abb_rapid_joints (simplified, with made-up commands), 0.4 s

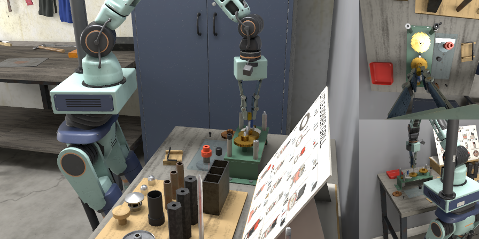R joints -12 36 -19 104 17 42 64, 517 -27 166, 0 0 -100, -99 -16 0, 13. Torso joints 417. Base. Camera 490 -1288 672, -15 91 -38, 99 14 -5
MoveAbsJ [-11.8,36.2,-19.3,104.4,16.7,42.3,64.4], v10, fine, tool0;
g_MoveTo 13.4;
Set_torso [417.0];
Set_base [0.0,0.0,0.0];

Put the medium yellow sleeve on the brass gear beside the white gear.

MoveAbsJ [-11.3,37.6,-18.7,104.5,17.3,40.7,63.9], v20, fine, tool0;
g_MoveTo 0.0;
Set_base [-0.2,0.1,0.0];
